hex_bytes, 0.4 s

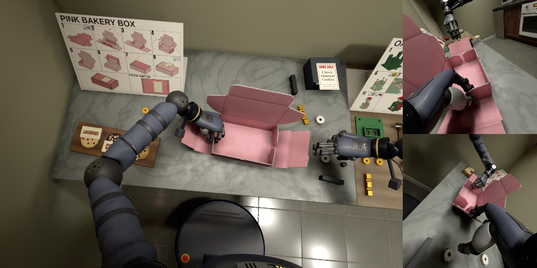R 445 827 153, -15 99 3, -96 -15 24, 75, tips 15 3 124, 24 92 126, 6 94 125, -10 40 66, -21 39 60. L 59 899 222, 12 94 -31, -99 15 6, 0, tips 16 -39 124, 24 -52 125, 9 -52 125, -10 -43 56, -21 -42 51. Base. Camera 947, 1 97 26, 100 -1 0

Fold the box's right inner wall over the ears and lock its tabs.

81280F9317417F47FC45B8008008007FD7DC8018017EA800800800800800800800800800800800800800FFF800800800800800800800800800800800800800800800800800800
